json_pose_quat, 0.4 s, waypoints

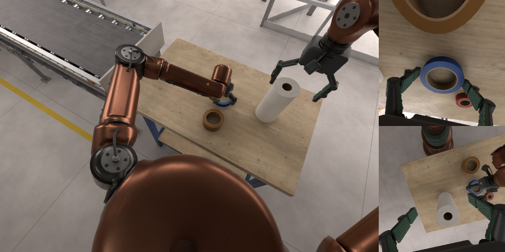R 581 -95 331, 0 0 -100, 0 100 0, 138. L 660 151 19, 34 -5 -94, 15 99 0, 120. Camera 80 31 817, 37 22 -90, 50 -86 0
{"right": {"position": [0.581, -0.095, 0.331], "rotation": [0.000, -0.001, -1.000, -0.001], "gripper": 0.138}, "left": {"position": [0.660, 0.151, 0.019], "rotation": [0.173, 0.074, 0.982, -0.011], "gripper": 0.120}}

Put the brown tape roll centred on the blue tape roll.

{"right": {"position": [0.581, -0.094, 0.331]}, "left": {"position": [0.630, 0.150, 0.054], "rotation": [0.159, 0.080, 0.984, -0.012], "gripper": 0.138}}
